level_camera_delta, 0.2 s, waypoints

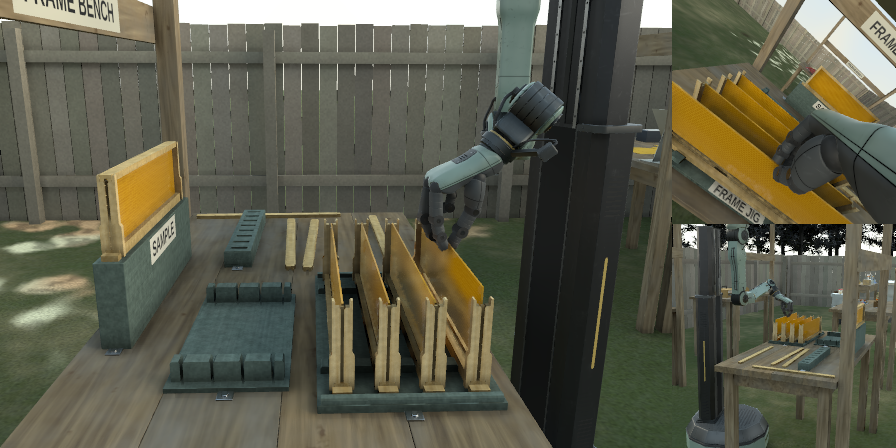R 190 279 958, -9 100 2, -99 -9 -9, 0, tips 20 46 148, 30 63 150, 8 63 150, -14 49 72. Base. Camera 440, 0 26 97, 100 0 0

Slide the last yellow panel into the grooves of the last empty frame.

R500516500500500500500t502513495i499494497m499493497r500500500 B500500500
